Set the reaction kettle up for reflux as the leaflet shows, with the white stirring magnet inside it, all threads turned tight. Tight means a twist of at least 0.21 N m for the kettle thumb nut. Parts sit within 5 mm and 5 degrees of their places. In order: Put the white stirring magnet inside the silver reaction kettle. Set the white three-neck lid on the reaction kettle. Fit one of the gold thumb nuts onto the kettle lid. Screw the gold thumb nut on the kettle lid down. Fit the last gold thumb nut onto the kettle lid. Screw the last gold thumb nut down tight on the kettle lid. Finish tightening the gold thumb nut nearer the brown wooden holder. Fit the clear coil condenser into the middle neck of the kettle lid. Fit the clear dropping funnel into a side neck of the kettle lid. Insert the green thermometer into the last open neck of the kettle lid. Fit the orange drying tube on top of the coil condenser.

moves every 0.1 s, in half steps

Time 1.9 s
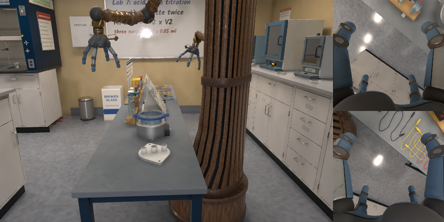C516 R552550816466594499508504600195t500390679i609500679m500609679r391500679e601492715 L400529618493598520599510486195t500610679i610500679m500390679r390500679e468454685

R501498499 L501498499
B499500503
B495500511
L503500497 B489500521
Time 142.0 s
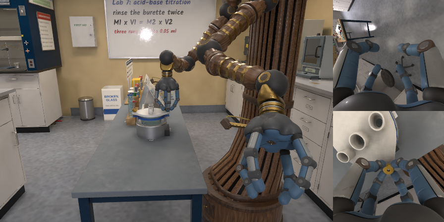C516 R501589578500600500599500515026t500477679i522500681m500522680r478500680e538535675 L555574359477567429438546564070t500545679i545500679m500455679r455500679e547509509

Rt500509495i488500493m500489494r511500493
Rt500515493i480500488m500483490r518501489
R501498501499518499500t500515492i478500487m500481489r520501488
R501496501499558499500
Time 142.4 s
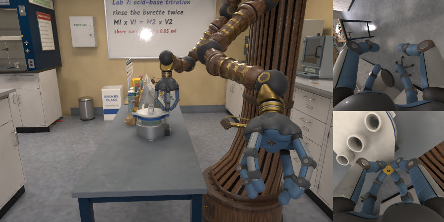C516 R501590578500600500600500503022t500479678i521499679m501521678r479501678e539536674 L555574359478567429438546564070t500545679i545500679m500455679r455500679e547509509

R503496503500588500500m499481489r519499489
R503496503501596501500i479501488m498481489
R503496503501598501500t500513493
R504496501499598501500
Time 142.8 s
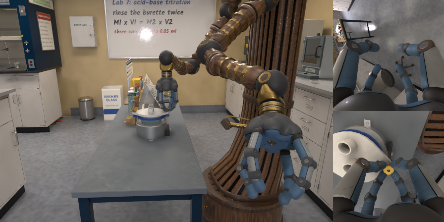C516 R501590578500600500582500442022t500479678i521499679m501521678r479500678e546540670 L555574359478567429438546564070t500545679i545500679m500455679r455500679e547509509

R504496501499598501500
R503496500500598500500
R503496500500598500500
R504496501500596500500
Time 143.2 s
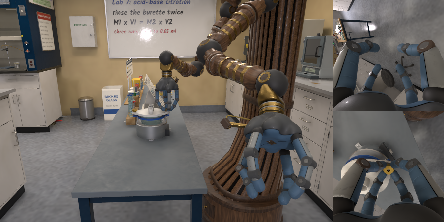C516 R501590578500600500511500401022t500479678i521499679m501521678r479500678e553544666 L555574359477567429438546564070t500545679i545500679m500455679r455500679e547509509

R504496501500596500500
R503496500501598501500
R503496500501598501500
R503496500499598501500r519498489
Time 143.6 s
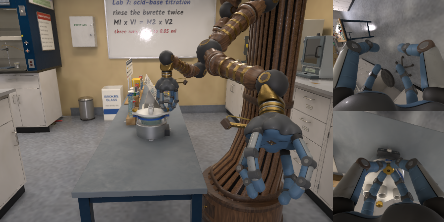C516 R501590578500600500441501419022t500479678i521499679m501521678r479500678e558546662 L555574359478567429438546564070t500545679i545500679m500455679r455500679e547509509

R503496500499578501500
R503496500500540500500
hold
hold
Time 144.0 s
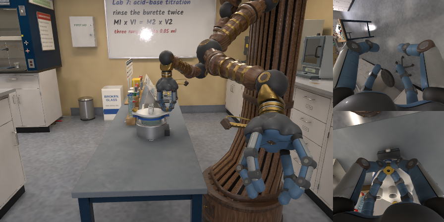C516 R501590578500600500421501439022t500479678i521499679m500521678r479500678e560546660 L555574359478567429438546564070t500545679i545500679m500455679r455500679e547509509

R503496503499518501500
R503496503499540501500t500520488i471502481m498473482r528498482
R501496501500548500500t500522487i467502478m498469479r531498480
R501496501500548500500i467501477r532497479
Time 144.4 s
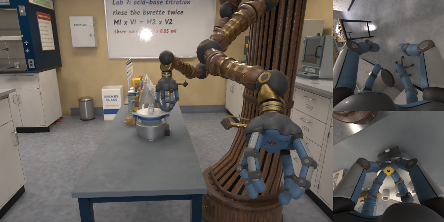C516 R501590578500600500407500464021t500480678i521499679m501521678r480500678e561547659 L556574359478567429438546564070t500545679i545500679m500455679r455500679e547509509

R501496501500548500500t500522487m498469479
R503496500500550500500i467502477
R503496500499550501500
R503496500500548503500
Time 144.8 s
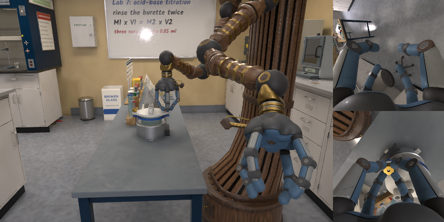C516 R501590578500600500400500496021t500480678i521499678m502521678r480501678e563548658 L555574359477567429438546564070t500545679i545500679m500455679r455500679e547509509

R501494501500550500500
R501496501500550500500m495469479r531495480
R501496501499550501500i466505477r530493480e497498494
R501494501499550501500
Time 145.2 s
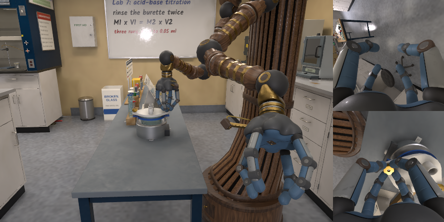C516 R501590579500600500407500537021t500480678i521496678m504520678r481503678e565548657 L555574359478567429438546564070t500545679i545500679m500455679r455500679e547509509

R501494501500550500500i467507478m492469479r530491480
R501494501500550500500i467509477m490469479r530490480
R500494500501550501500
R501494501501550501500t501522487i467510477m488469479r530487480
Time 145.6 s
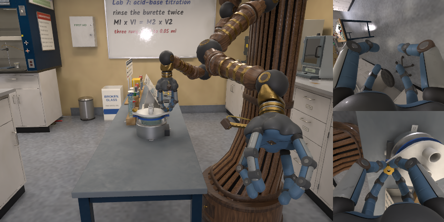C516 R501590578500600501426500567021t500480678i520495678m506520678r481505678e566548655 L555574359478567429438546564070t500545679i545500679m500455679r455500679e547509509

R501494501499538501500
R501498501500488500500t501522486i467513477m486469478r530485479
hold
Rt501522486i467513477r530484479
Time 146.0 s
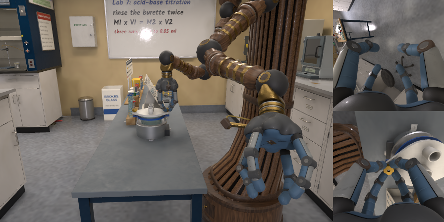C516 R501590578501600501425500566021t500480678i520497678m504520678r480503678e566548655 L555574359477567429438546564070t500545679i545500679m500455679r455500679e547509509

hold
Rt501522487i467513478m487469479r531484479
Rt501515492i477505486m495478487r522492487
Rt500504498i494502497m498495497r505498497
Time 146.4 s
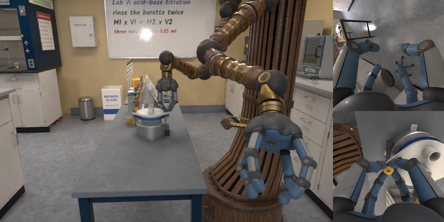C516 R501590578501600501425500566021t500480678i520496678m504521678r480503678e566548655 L555574359477567429438546564070t500545679i545500679m500455679r455500679e547509509

R503496503t500499500i501500500m500501500r499500500
Rt500499500m500501500
Rt500498500i501501500m499501500r499499500
Rt500498499i502501499m499501499r498499499
Rt500493499i507502499m498507499r492498499
